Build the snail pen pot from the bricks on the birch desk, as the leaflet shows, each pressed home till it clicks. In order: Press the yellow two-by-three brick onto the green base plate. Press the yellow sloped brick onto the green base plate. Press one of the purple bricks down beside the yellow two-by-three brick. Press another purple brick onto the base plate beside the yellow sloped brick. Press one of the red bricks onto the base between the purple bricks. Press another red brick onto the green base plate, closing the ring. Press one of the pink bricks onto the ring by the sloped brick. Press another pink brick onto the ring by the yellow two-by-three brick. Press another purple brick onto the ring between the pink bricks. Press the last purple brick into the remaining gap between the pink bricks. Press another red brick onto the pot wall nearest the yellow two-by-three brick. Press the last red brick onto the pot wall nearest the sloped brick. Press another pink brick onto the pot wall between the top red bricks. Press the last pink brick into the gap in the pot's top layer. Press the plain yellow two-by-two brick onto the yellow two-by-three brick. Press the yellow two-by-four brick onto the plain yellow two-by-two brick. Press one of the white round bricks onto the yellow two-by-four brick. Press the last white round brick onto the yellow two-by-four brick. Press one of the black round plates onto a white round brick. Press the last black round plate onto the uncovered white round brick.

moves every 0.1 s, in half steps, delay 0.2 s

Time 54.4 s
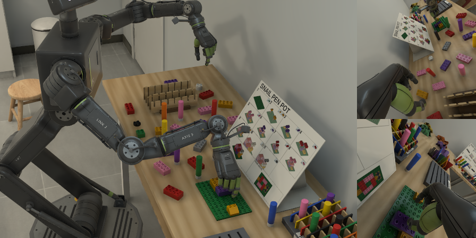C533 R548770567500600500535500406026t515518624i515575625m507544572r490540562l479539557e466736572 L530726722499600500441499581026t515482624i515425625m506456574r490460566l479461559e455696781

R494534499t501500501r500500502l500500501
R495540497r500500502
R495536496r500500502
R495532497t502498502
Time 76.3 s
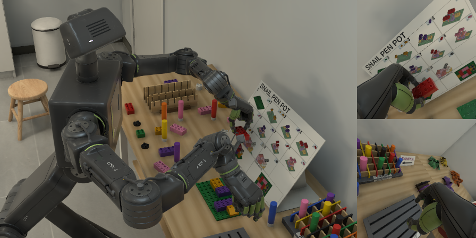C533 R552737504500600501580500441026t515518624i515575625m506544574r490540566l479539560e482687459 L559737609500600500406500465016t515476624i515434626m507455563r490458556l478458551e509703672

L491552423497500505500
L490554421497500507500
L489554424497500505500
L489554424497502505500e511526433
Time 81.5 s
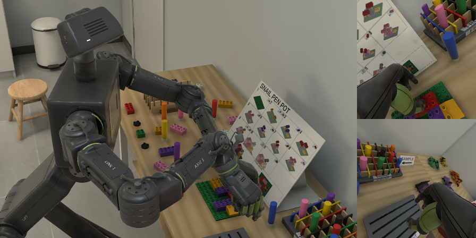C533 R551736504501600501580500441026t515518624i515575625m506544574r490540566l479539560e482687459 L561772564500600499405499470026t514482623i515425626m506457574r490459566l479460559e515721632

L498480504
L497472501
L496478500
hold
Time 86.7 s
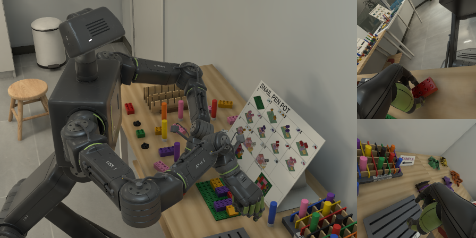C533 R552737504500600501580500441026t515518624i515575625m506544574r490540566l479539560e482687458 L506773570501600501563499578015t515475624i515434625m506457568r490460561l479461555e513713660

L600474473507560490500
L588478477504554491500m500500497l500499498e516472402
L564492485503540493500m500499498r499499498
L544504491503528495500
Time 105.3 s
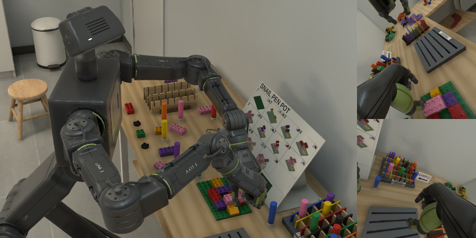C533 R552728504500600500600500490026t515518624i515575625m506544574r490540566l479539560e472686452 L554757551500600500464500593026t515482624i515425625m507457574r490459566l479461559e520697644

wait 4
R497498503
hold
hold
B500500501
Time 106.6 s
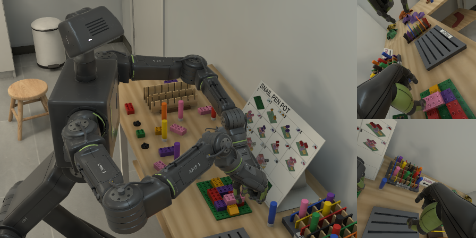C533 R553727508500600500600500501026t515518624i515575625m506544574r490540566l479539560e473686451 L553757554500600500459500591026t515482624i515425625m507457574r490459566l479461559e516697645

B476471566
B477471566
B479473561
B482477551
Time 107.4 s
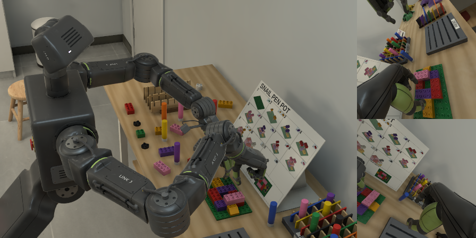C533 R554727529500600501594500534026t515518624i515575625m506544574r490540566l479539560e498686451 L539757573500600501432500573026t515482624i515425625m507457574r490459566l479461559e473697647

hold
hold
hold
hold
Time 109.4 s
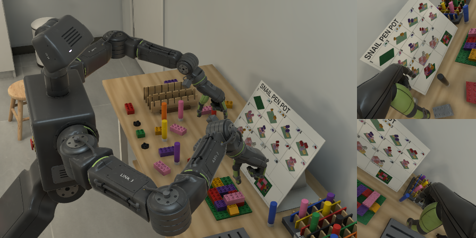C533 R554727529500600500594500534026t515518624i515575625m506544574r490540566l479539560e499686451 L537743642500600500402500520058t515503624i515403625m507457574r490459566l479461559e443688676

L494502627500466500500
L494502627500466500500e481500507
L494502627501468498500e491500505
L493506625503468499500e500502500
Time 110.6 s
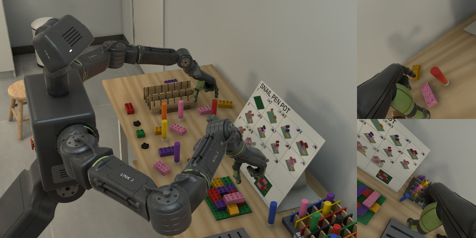C533 R554727530500600500594500534026t515518624i515575625m506544574r490540566l479539560e499686451 L535764708500600499407500462058t515503624i515403625m507457574r490459566l479461559e440700677

L496498498502500501500
hold
L499498497
L499502497t500495500i500505500
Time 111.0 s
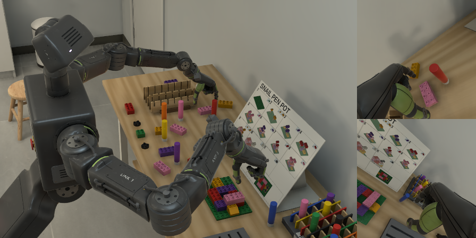C533 R554727529500600500594500534026t515518624i515575625m506544574r490540566l479539560e499686451 L535767708500600500408500462058t515503624i515403625m507457574r490459566l479461559e441701677

L501520494500502500500
L503540493i500505500
L503544495t500496500i500505500
L499534497t500496500i500505500
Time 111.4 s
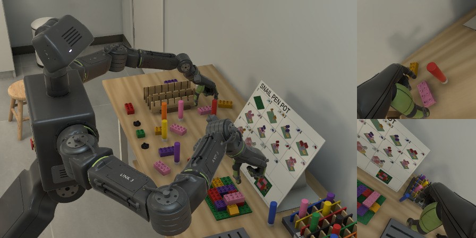C533 R554727529500600500594500534026t515518624i515575625m506544574r490540566l479539560e499686451 L535770707500600500407500463052t515499625i515408626m507457574r490459566l479461559e442702676

L498518499t500496500i500505500
Lt500496500i500505500
L498496499t500496500i500505500
Lt500496500i500505500
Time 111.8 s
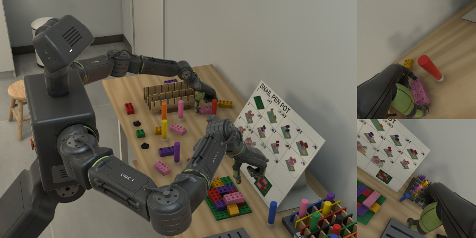C533 R554727530500600500594500534026t515518624i515575625m506544574r490540566l479539560e499686451 L536777707500600500407500463044t515495624i515414625m507457574r490459566l479461559e444707674

Lt500501500i499500500
Lt500494500i500506500m500500499
Lt501486499i501513499m500500497r500500497l500500497
Lt501480499i502519498
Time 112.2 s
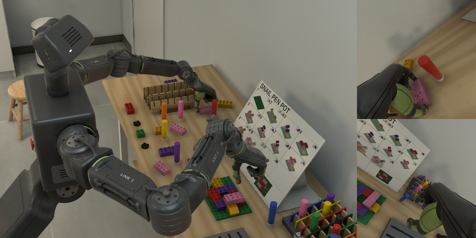C533 R554727529500600500594500534026t515518624i515575625m506544574r490540566l479539560e499686451 L535777707500600500407500463042t515493624i515416626m507457574r490459566l479461559e444707674

Lm500500497r500500497
Lt501480498i502520497m500500497r500500497l501499498
Lm500500497l501499498
Lm500500497r500500497l500499498
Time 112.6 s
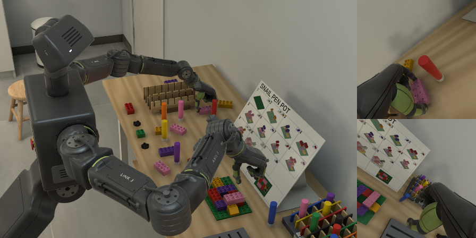C533 R554727529500600500594500534026t515518624i515575625m506544574r490540566l479539560e499686451 L536776707500600500407500463038t515491625i515418626m507457571r490459562l479460556e444707674

hold
Lm500500497r500499497l500500498
L497496497
Lm500500497r500499498l500499498
hold
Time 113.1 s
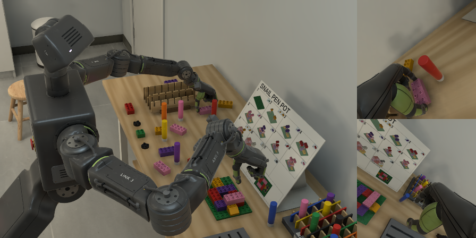C533 R554727529500600500594500534026t515518624i515575625m506544574r490540566l479539560e499686451 L535776707500600500407500463038t515491625i516418625m507457566r490459558l479459553e444707674

Lm500499498r499499498l500499498
hold
hold
L499468497e499478506
L498434495e491458516
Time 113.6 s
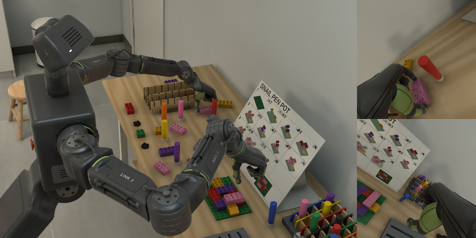C533 R554727529500600500594500534026t515518624i515575625m506544574r490540566l479539560e499686451 L535776707500600500407500463039t515491625i516418625m507456563r490458556l478458551e444707674

L499402484
L497384472500502500500
L498376462
L499386449
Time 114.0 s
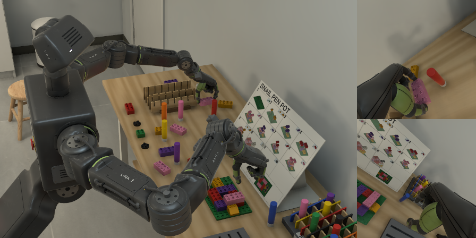C533 R554727530500600500594500534026t515518624i515575625m506544574r490540566l479539560e499686451 L536761705500600500407500463039t515491625i516418625m507456563r490458556l478458551e441699677

L501418421502502501500e494452504
L501456393503502503500
L502480376503502503500
L504490372
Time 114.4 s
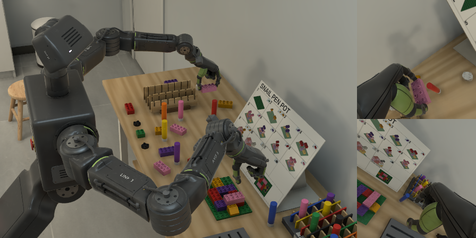C533 R554727529500600500594500534026t515518624i515575625m506544574r490540566l479539560e499686451 L536740691500600502407501464039t515491625i516418625m507456563r490458556l478458551e436688680

L503494374502502501500
L502494376504502502500e539484478
L501496373
L501496373502502501500
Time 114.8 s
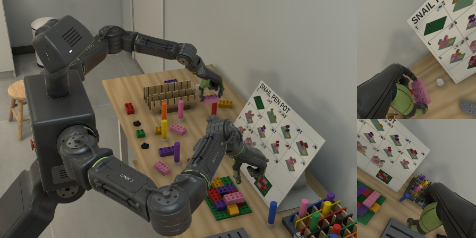C533 R554727529500600500594500534026t515518624i515575625m506544574r490540566l479539560e499686451 L537738663499600504406501465039t515491625i516418625m507456563r490458556l478458551e439684678

L501496373504502502500
L501496373503502503500t503480498i501520497m500499500r500499500e563484450
L501500373501502503500
L502502376502502501500
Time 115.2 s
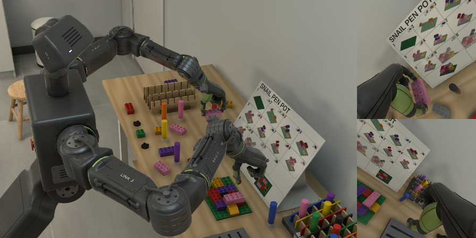C533 R554727529500600500594500534026t515518624i515575625m506544574r490540566l479539560e499686451 L537738635498600507406501466039t515491625i516418625m507456563r490458556l478458551e450682671

L501514377504502502500
L501522377504502502500e563504421
L501530377502502501500t500480498e560508413
L501536382502502501500
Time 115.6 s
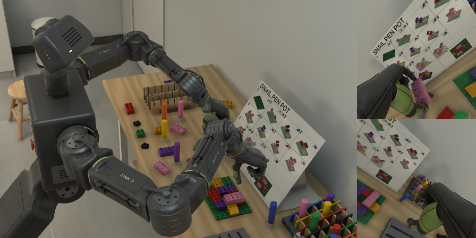C533 R554727529500600500594500534026t515518624i515575625m506544574r490540566l479539560e499686451 L538740608497600509405500467039t516491625i515418625m507455563r490457556l478458551e465681657

L500548390502502501500
L500560394503502499500
L501564412503502499500
L499562431e517570435
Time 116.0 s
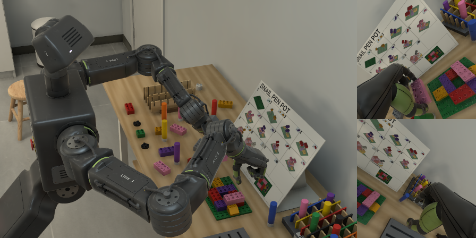C533 R554727529500600500594500534026t515518624i515575625m506544574r490540566l479539560e499686451 L539750582496599511405500469039t516491625i515418625m507455563r490457556l478458551e477685637

L499554460e504580462
L498546486500500500500e497564483
L497524501e496532494
Lt499480498
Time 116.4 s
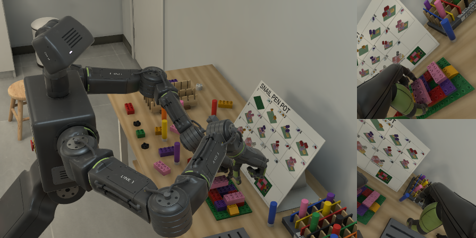C533 R554727529500600500594500534026t515518624i515575625m506544574r490540566l479539560e499686451 L539763569496599512405500469039t516491625i515418625m507455563r490457556l478458551e481699624

hold
hold
hold
hold
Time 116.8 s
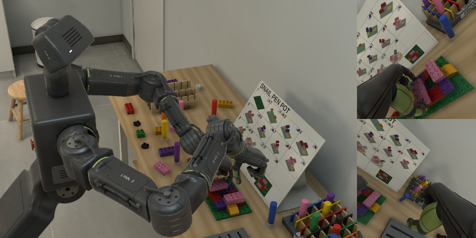C533 R554727529500600500594500534026t515518624i515575625m506544574r490540566l479539560e499686451 L539765569496599512405500469039t514491625i515418625m507455563r490457556l478458551e480703623

hold
L498498504
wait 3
L500508500500498500500
L502516501e498524490
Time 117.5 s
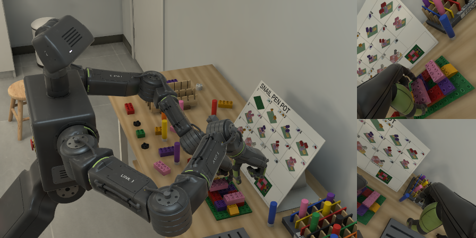C533 R554727529500600500594500534026t515518624i515575625m506544574r490540566l479539560e499686451 L539765569496599512405500469039t514491625i515418625m507455563r490457556l478458551e480703623

L502516501e494532493
L498512504e495526497
L497506507499498497500e496516505
L493502510496498498500e493516515
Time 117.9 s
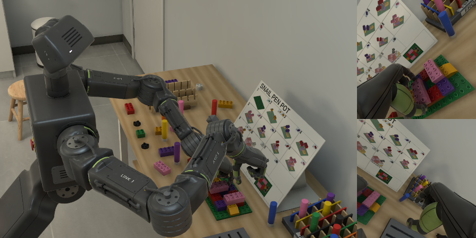C533 R554727529500600500594500534026t515518624i515575625m506544574r490540566l479539560e499686451 L540768569496599512405500469039t514491625i515418625m507455563r490457556l478458551e479707622

L492502512486500496500e486528531
L495502511479500493500e482528538
L497502505485500493500e487518523
L499502502495500497500
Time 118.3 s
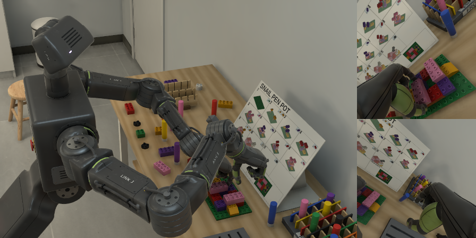C533 R554727529500600500594500534026t515518624i515575625m506544574r490540566l479539560e499686451 L539769570498600507405500468039t514491625i515418625m507455563r490457556l478458551e478712626

L498502499
Lt502480498
L498502499
hold
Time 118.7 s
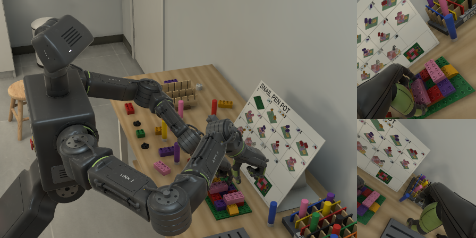C533 R554727529500600500594500534026t515518624i515575625m506544574r490540566l479539560e499686451 L539769570500600500405500468039t514491624i515418625m507455563r490457556l478458551e476714629

Lt502485499i502514499
L497500501t501495500i501505500
L497496501t500501500i500499500
L497492501t500503500i500497500
L499486502t500505500i500495500
L505472504t501507500i500491500m500501505r500502504l500502504
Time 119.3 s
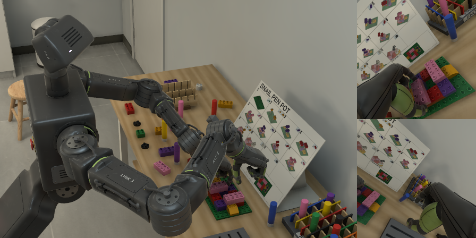C533 R554727529500600500594500534026t515518624i515575625m506544574r490540566l479539560e499686451 L539769570500600501405500468042t514493624i515417625m507455563r490457556l478458551e476714629

L516464509t501505500i500493500m500500506r500501504l500501503
L533474515t501501500m500500506r500502507l501502505
L546490519m500500506l501501503
L541498517m500501505r500500503l500500502
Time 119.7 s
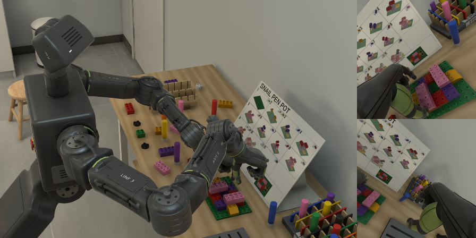C533 R554727529500600500594500534026t515518624i515575625m506544574r490540566l479539560e499686451 L542764572500600501405500468052t515499624i515408625m507455568r490458559l478460554e477711630

L525498512498500499500t500499500r500500502l500500502
L508506506r500500502
L499514502
L495524502m500500501r500500502l500500502
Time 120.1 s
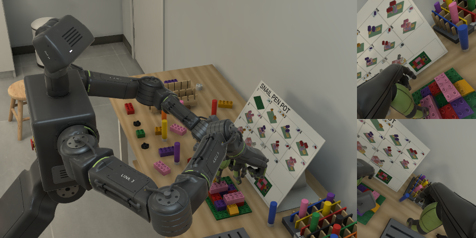C533 R554727529500600500594500534026t515518624i515575625m506544574r490540566l479539560e499686451 L550764574500600500405500468051t515498624i515408625m507456573r490459564l478460557e477710628

L497532503e497512497
L497532503e498512495
L494536504l501500501e498516495
L494534504t501497501
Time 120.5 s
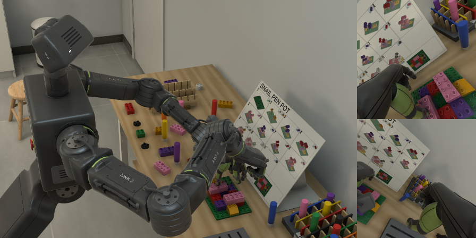C533 R554727529500600500594500534026t515518624i515575625m506544574r490540566l479539560e499686451 L550767575500600499405500468053t514500624i515408625m507456574r490459566l478461559e477712627

L492530503
L491510500t501495501
L491490500
L496476500
